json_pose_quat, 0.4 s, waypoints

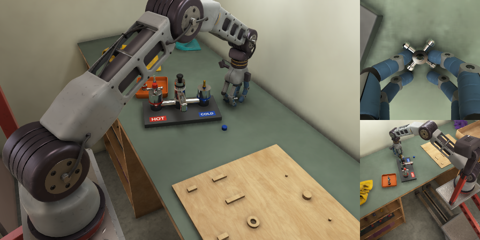R 956 272 15, -1 0 -100, 96 28 -1, 21, tips 19 -18 147, 18 19 146, -18 18 146, -18 -19 146. Base. Camera 348 -484 690, 34 69 -64, 90 -44 -1
{"arm": {"position": [0.956, 0.272, 0.015], "rotation": [0.001, -0.599, -0.801, 0.003], "gripper": 0.021, "thumb": [0.019, -0.018, 0.147], "index": [0.018, 0.019, 0.146], "middle": [-0.018, 0.018, 0.146], "ring": [-0.018, -0.019, 0.146]}, "base": [0.000, 0.000, 0.000]}

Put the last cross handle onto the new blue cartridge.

{"arm": {"thumb": [0.018, -0.017, 0.147], "index": [0.018, 0.020, 0.147], "middle": [-0.018, 0.011, 0.147], "ring": [-0.018, -0.013, 0.146]}}
